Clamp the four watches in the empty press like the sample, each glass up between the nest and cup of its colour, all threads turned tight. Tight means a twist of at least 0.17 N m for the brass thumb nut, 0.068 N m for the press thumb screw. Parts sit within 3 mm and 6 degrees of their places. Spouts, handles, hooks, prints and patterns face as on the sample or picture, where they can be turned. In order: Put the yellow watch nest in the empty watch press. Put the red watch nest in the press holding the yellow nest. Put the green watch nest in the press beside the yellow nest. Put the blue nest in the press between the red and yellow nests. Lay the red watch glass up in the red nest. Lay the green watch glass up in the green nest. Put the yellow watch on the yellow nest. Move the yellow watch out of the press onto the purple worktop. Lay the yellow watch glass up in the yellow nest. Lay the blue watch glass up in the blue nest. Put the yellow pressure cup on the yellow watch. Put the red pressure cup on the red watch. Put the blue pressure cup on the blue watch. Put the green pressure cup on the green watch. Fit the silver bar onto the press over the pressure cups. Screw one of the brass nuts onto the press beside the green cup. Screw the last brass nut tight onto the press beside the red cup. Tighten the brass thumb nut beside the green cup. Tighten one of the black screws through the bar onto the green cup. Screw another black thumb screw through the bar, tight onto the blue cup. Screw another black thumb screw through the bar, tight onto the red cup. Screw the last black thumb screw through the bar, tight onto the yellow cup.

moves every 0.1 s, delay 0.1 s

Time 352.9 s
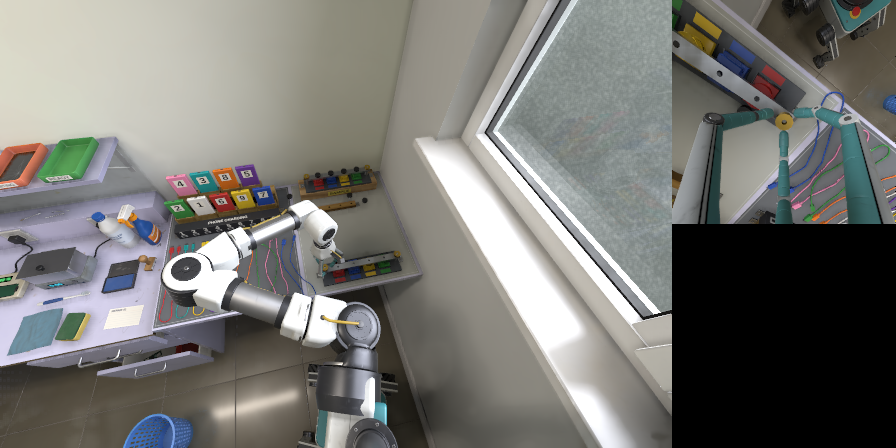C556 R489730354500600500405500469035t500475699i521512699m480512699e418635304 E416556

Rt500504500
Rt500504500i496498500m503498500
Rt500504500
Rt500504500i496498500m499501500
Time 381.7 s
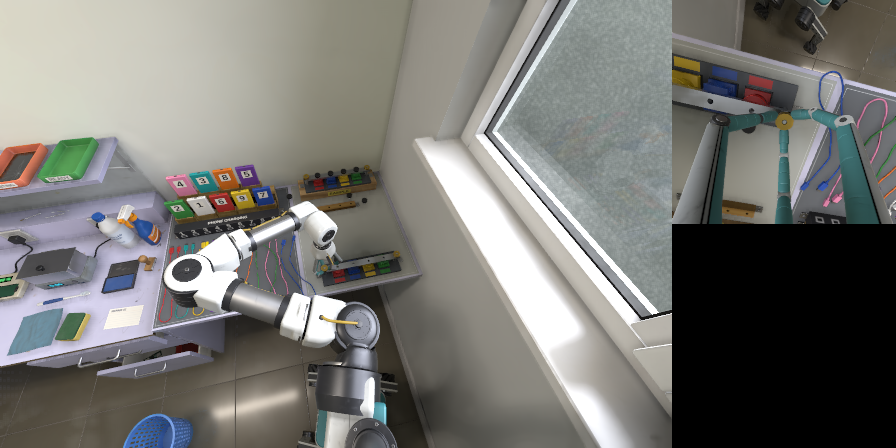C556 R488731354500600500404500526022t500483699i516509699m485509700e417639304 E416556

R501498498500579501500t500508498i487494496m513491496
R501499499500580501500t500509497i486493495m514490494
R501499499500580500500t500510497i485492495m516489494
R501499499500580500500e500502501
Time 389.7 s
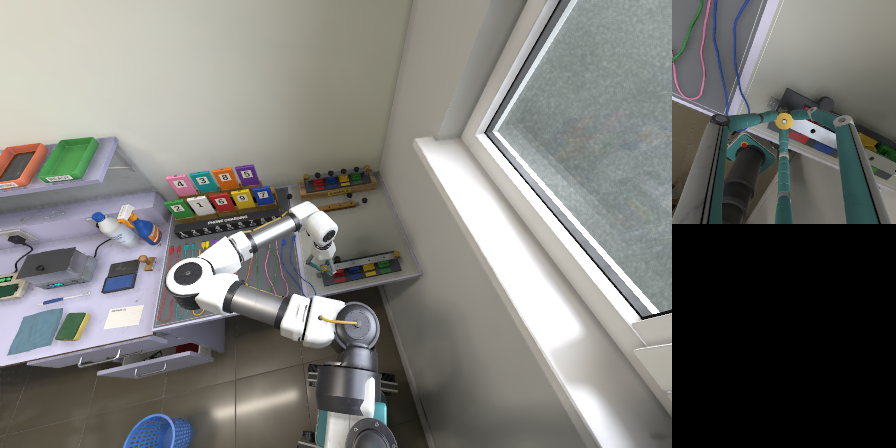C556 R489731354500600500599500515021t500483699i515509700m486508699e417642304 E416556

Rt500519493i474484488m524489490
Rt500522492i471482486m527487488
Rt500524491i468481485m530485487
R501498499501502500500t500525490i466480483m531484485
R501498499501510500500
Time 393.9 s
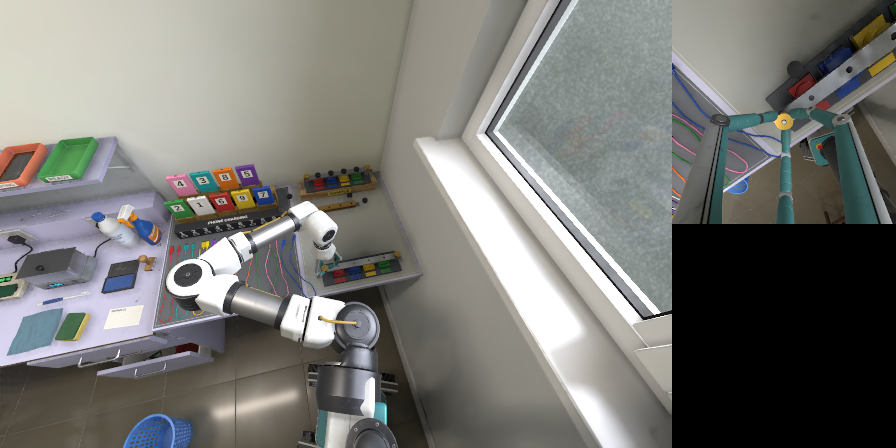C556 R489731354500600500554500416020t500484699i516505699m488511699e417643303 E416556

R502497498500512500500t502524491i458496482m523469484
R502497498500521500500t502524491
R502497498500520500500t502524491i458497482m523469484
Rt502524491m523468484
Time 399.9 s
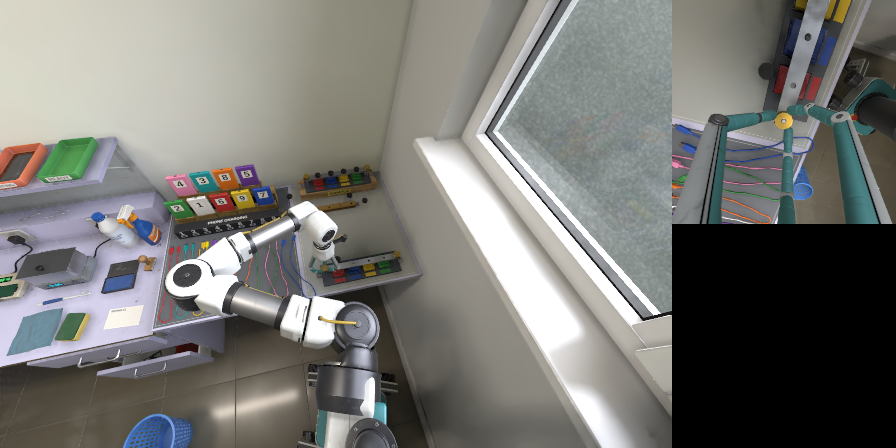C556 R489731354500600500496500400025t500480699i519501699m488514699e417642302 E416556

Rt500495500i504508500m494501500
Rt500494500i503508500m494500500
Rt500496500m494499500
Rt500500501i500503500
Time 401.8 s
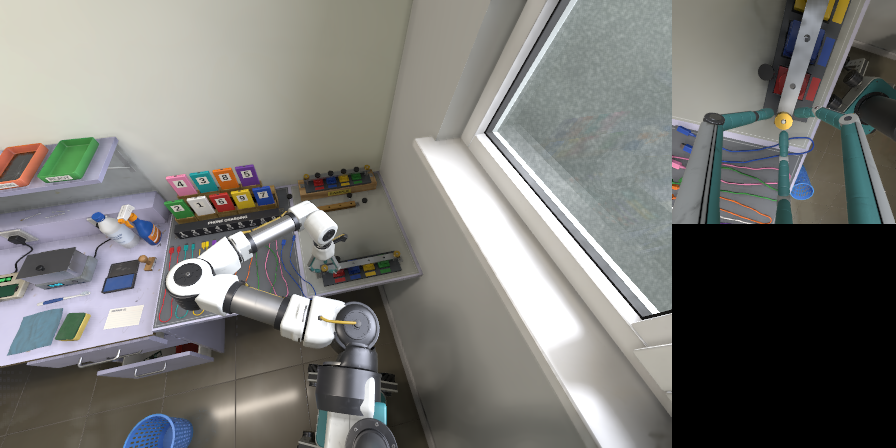C556 R489730354500600500495500400036t500475699i521512699m478512700e417642303 E416556

R520483503501493500500
R539486507500488500500
R557492511500484500500
R572496515500482500500
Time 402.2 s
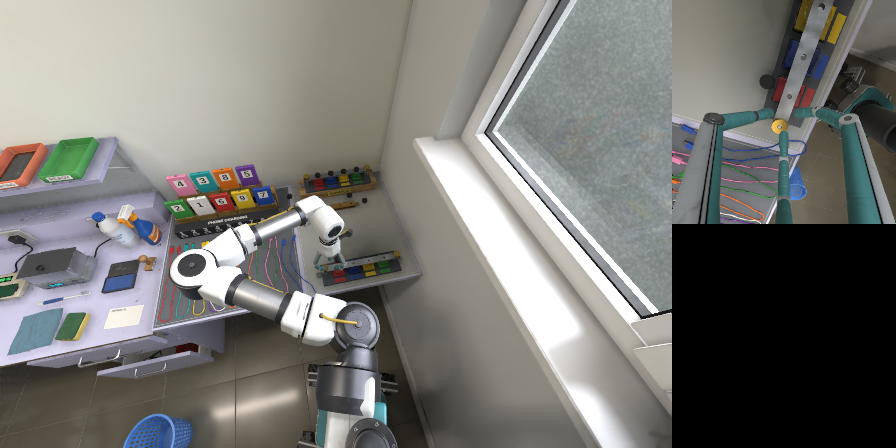C556 R498726357500600500506500400036t500475699i521512699m478512700e421639315 E416556

R581499516500481500500
R585499516500480500500
R587499516500480500500
R587498516501480499500
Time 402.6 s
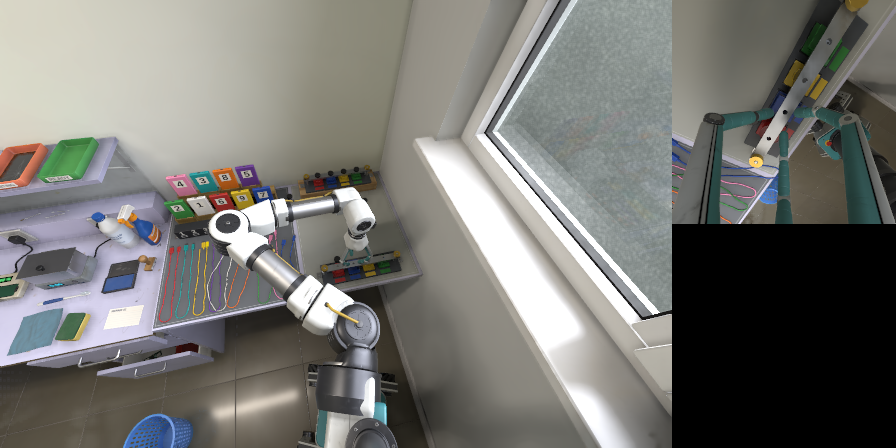C556 R523725362499600500526500403036t500475699i521512699m478512700e438638343 E416556

R587499515501480499500
R585499515501480499500
R580499514500481499500
R565501511500483499500
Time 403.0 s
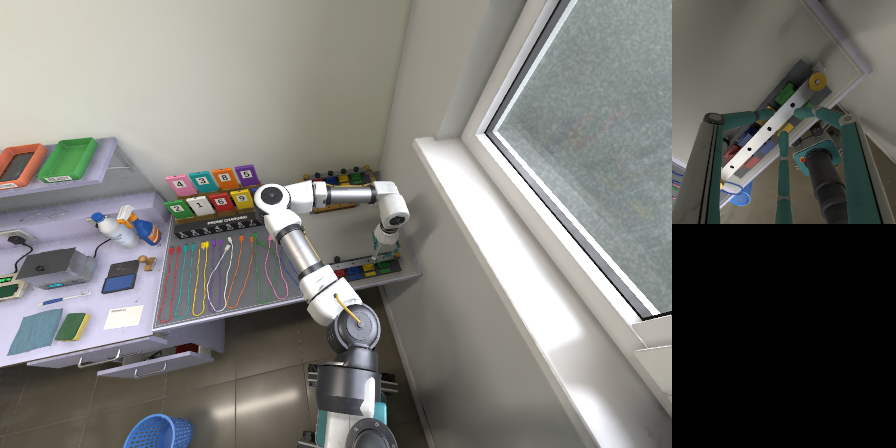C556 R549725367499600500546500411036t500475699i521512699m478512700e461639363 E416556

R548502507500486499500
R529504503501490500500
R515504501
hold
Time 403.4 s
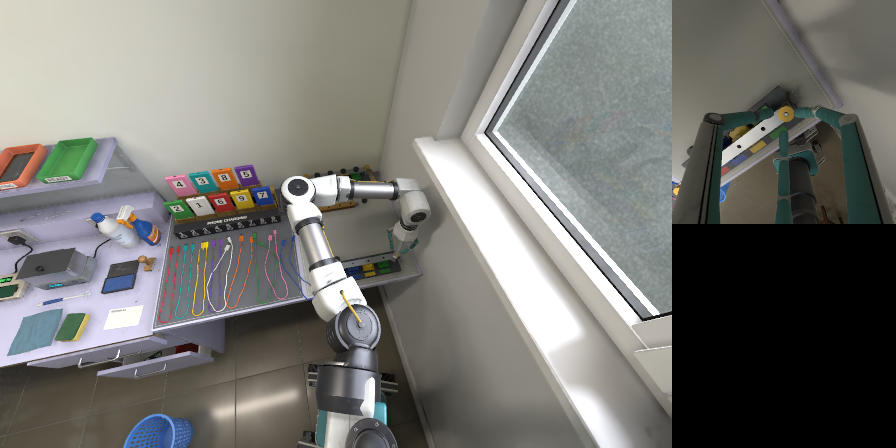C556 R561727369500600500557500418036t500475699i521512699m478512700e473641368 E416556

R502501500
hold
hold
hold
R501505499
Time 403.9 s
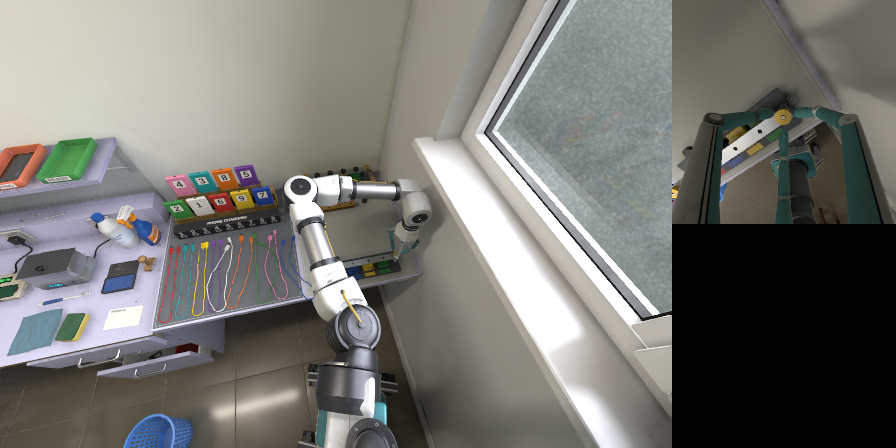C556 R561727370500600500557500418036t500475699i521512699m478512700e473641369 E416556

R500510499
R500511499
R500509499
R501505499
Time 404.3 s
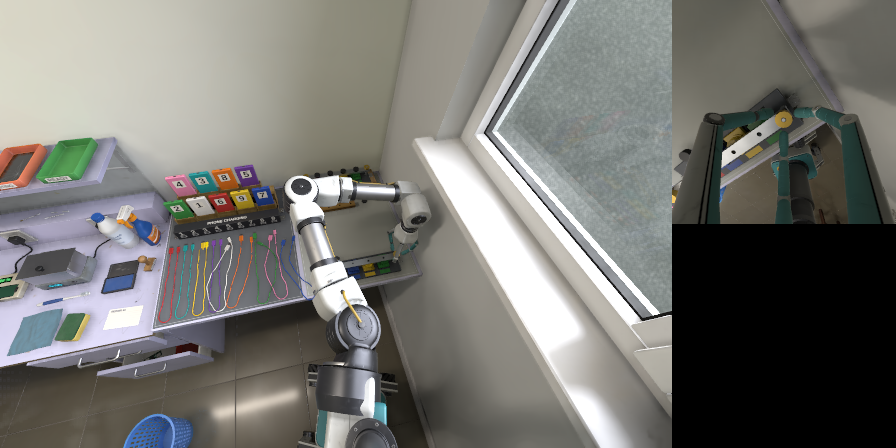C556 R561730370500600500557500418036t500475699i521512699m478512700e473641369 E416556

hold
hold
Rt500502500i498499500m503498500
Rt500504500i496498500m505497500
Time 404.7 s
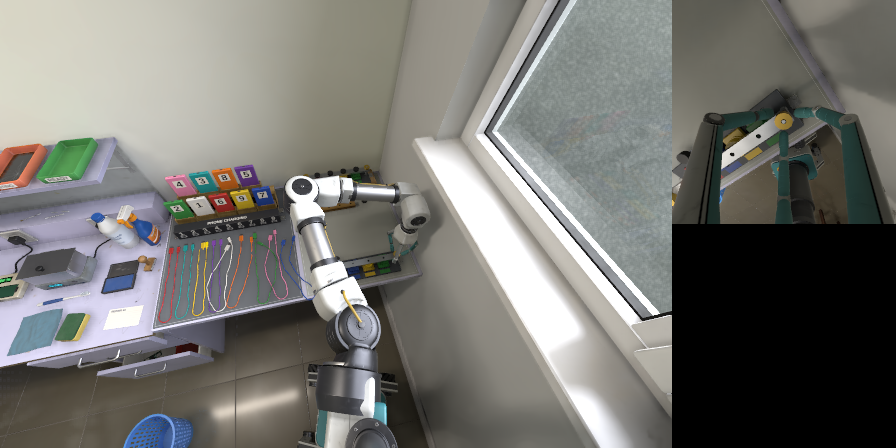C556 R561731370500600500557500418035t500476699i521512699m479512700e474642369 E416556

Rt500504500i496498500
Rt500504500i496498500m505497499
Rt500504500i496498500m505497500
Rt500504500i496498500m505498500
Rt500504499i494497498m506497498
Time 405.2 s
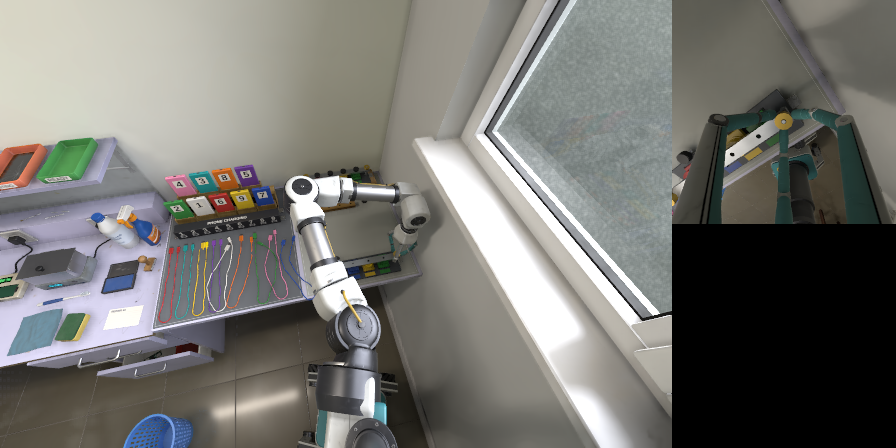C556 R561731370500600500557500418023t500481700i516509700m485508700e474642369 E416556

Rt500514495i482490493m518490492
Rt500523490i471483486m529483485
Rt500525490i468482485m532482484
hold
Rm531481484
Rt500523491i469484485
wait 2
R501498498500511500500
R501498498500523500500
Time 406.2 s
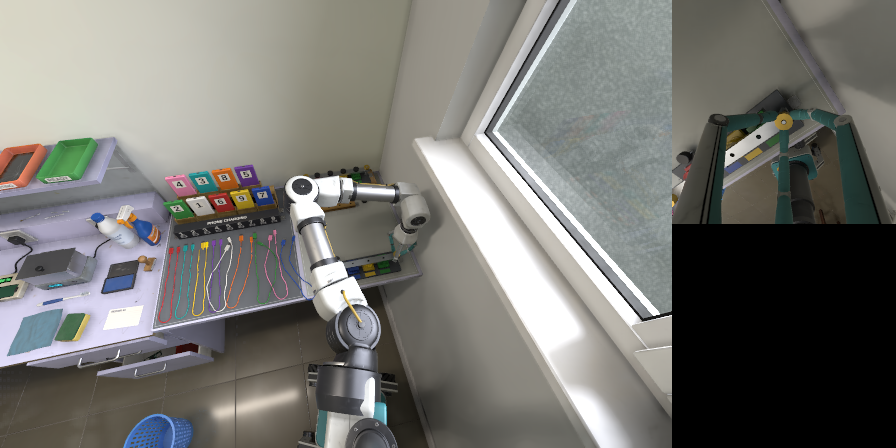C556 R561731370500600500557500418020t500483698i515507699m486508699e474642369 E416556

R501498498500533500500i468485486
R501498499500535500500i467487485m530479484
R501498499500527500500i465490486m528477485
Ri463492485m526475485
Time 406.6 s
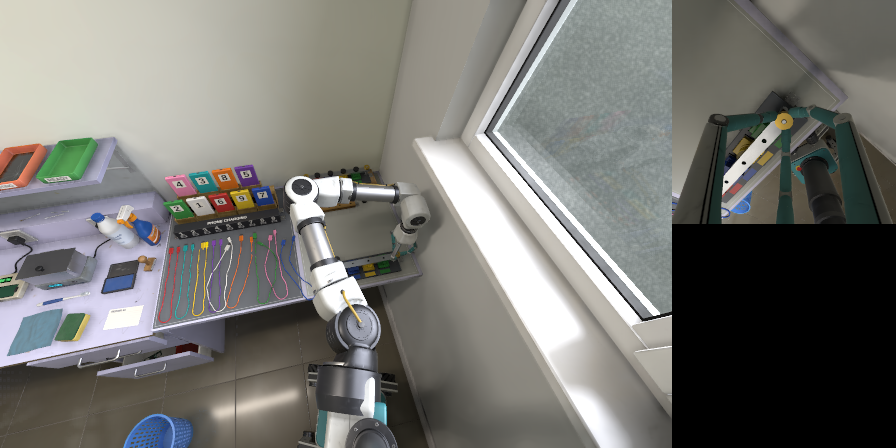C556 R561731370500600500529500404021t500484698i518503699m490511698e473642369 E416556

Rt500522492i462495485m524473485
Ri461496485m523472485
hold
Ri461492484m522471485
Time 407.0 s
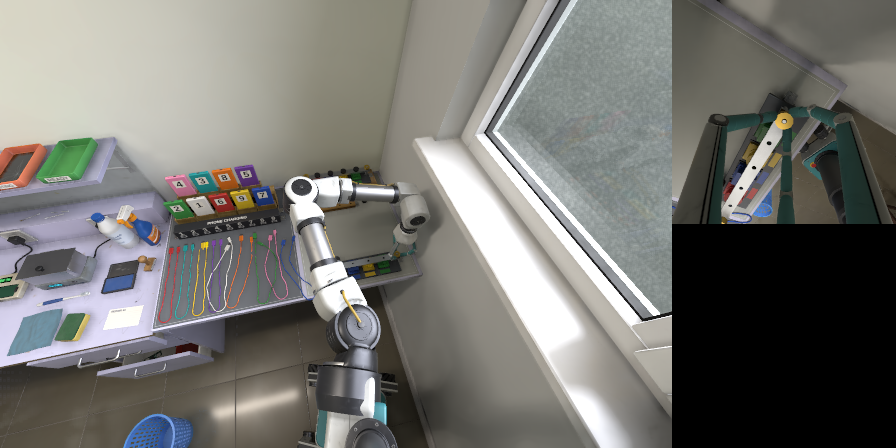C556 R561731370500600500520500402020t500483698i517506699m490511698e473642369 E416556

R502498499500503500500
R502498499500511500500i461493484m522470485
R502498499500520500500
R502497499500519500500
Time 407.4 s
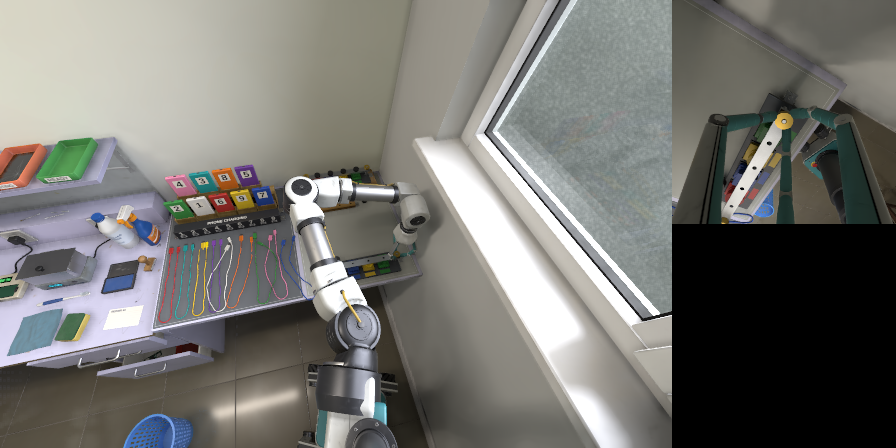C556 R561731370500600500515500401020t500483698i516507699m490511698e473642369 E416556

R502497499501514500500i461494484m521469485
hold
Rt501522492i460495484m520467485
hold
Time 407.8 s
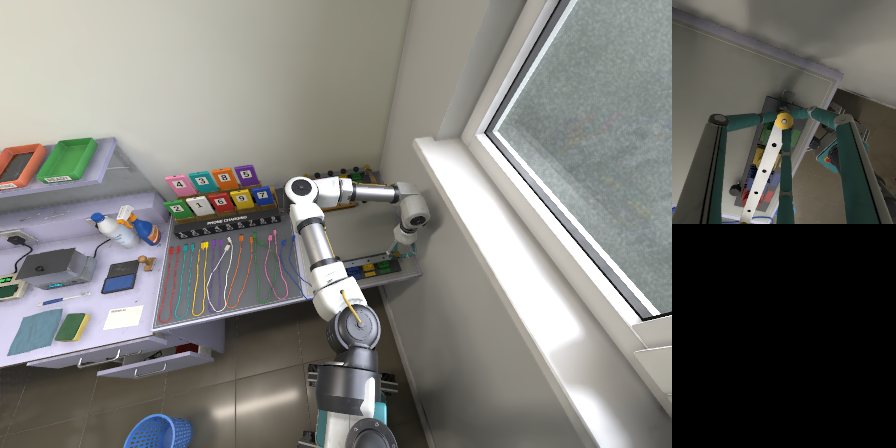C556 R561731370500600500501500400020t500483698i516506699m490511698e473642369 E416556

R502498499500501500500
R502498499500503500500t501523492i460496484m520466484
R502497499500511500500
R502497499500520500500t501523492i460497484m520465484
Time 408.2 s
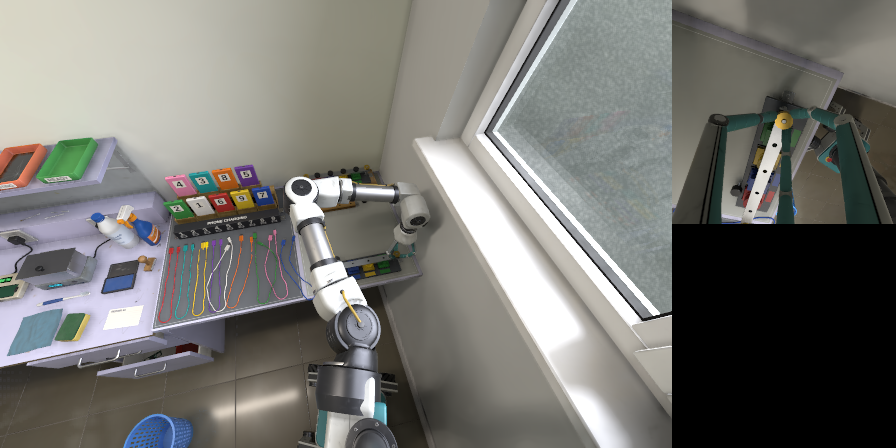C556 R561731370500600500500500400020t500483698i516507699m489510699e473643369 E416556

R502497499500520500500
Rt501523492i460498484m519464484
hold
Rt501523492i459499484
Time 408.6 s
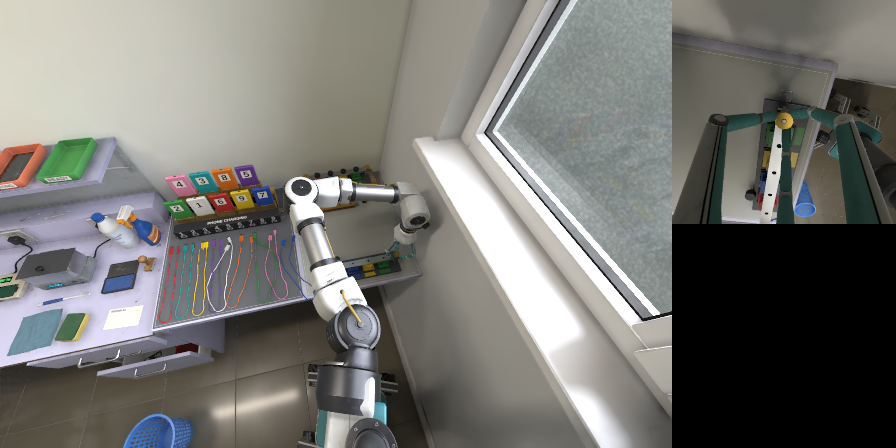C556 R561731370500600500484500401020t500483698i516506699m489511699e473643369 E416556

Rt501523492
Rt501523492
R502497499500503500500t501523492i459500484
R502497499500508500500t501523492
R502497499501512500500t501523492
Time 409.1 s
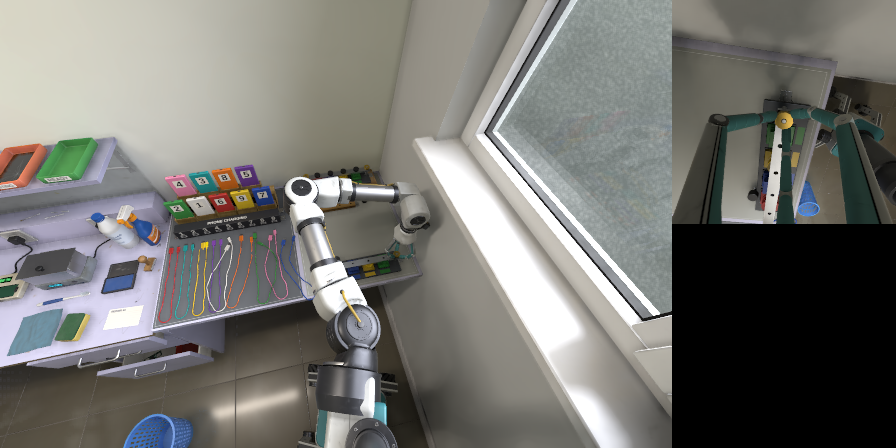C556 R561731370500600499482499402020t500483698i516507699m490511699e473643369 E416556

R502497498501512500500t501523492
Rt501523492i458499483
Rt502523492
Rt502523492m518464484
